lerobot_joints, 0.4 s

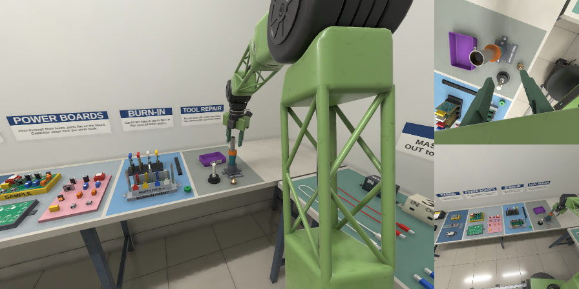R joints 2 14 98 0 58 45, 756 -28 953, 16 0 -99, -72 -68 -11, 52. Torso joints 288. Base. Head -10 22. Camera 31 179 1248, 91 -16 -37, -17 -99 0
{"j1.pos": 2.4, "j2.pos": 14.4, "j3.pos": 98.2, "j4.pos": 0.1, "j5.pos": 58.5, "j6.pos": 44.7, "grip.pos": 50, "t1.pos": 288.3, "forward.pos": 0.0, "left.pos": 0.0, "turn_left.pos": 0.0, "pan.pos": -9.9, "tilt.pos": 21.9}

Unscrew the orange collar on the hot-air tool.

{"j1.pos": 2.8, "j2.pos": 19.7, "j3.pos": 86.3, "j4.pos": 0.1, "j5.pos": 70.8, "j6.pos": 60.2, "grip.pos": 54, "t1.pos": 288.3, "forward.pos": 0.0, "left.pos": 0.0, "turn_left.pos": 0.0, "pan.pos": -10.0, "tilt.pos": 21.9}
